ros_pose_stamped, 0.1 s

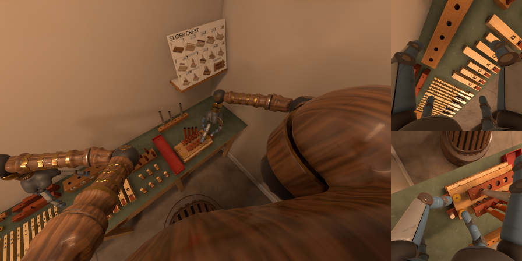R 546 -357 899, -19 24 -95, 79 61 0, 40, tips 0 -29 179, 146 0 157, 0 30 179, -146 0 158. L 536 541 980, 0 0 -100, 0 -100 0, 195, tips 0 110 179, 110 0 179, 0 -110 179, -110 0 179. Base. Head -25 56. Camera 101 -32 1716, 50 -24 -83, -42 -91 0
right_pose: {position: {x: 0.5455, y: -0.3567, z: 0.8991}, orientation: {x: -0.438, y: -0.886, z: -0.069, w: 0.139}}
right_gripper: {position: 0.0398}
right_thumb: {thumb_x: 0.0000, thumb_y: -0.0293, thumb_z: 0.1785}
right_index: {index_x: 0.1459, index_y: 0.0000, index_z: 0.1573}
right_middle: {middle_x: 0.0001, middle_y: 0.0301, middle_z: 0.1791}
right_ring: {ring_x: -0.1459, ring_y: -0.0001, ring_z: 0.1576}
left_pose: {position: {x: 0.5365, y: 0.5407, z: 0.9805}, orientation: {x: -1.000, y: 0.000, z: 0.001, w: 0.000}}
left_gripper: {position: 0.1954}
left_thumb: {thumb_x: 0.0000, thumb_y: 0.1097, thumb_z: 0.1788}
left_index: {index_x: 0.1098, index_y: 0.0000, index_z: 0.1788}
left_middle: {middle_x: 0.0000, middle_y: -0.1098, middle_z: 0.1788}
left_ring: {ring_x: -0.1098, ring_y: 0.0000, ring_z: 0.1788}
base: {forward: 0.0000, left: 0.0000, turn_left: 0.000}
head: {pan: -0.438, tilt: 0.980}

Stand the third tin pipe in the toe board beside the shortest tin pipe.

right_pose: {position: {x: 0.5452, y: -0.3565, z: 0.9017}, orientation: {x: -0.434, y: -0.887, z: -0.069, w: 0.142}}
right_gripper: {position: 0.0397}
right_thumb: {thumb_x: 0.0000, thumb_y: -0.0296, thumb_z: 0.1783}
right_index: {index_x: 0.1460, index_y: 0.0000, index_z: 0.1572}
right_middle: {middle_x: 0.0001, middle_y: 0.0297, middle_z: 0.1791}
left_pose: {position: {x: 0.5365, y: 0.5407, z: 0.9803}, orientation: {x: -1.000, y: 0.000, z: 0.001, w: 0.000}}
base: {forward: 0.0000, left: 0.0002, turn_left: 0.001}
head: {pan: -0.435, tilt: 0.980}
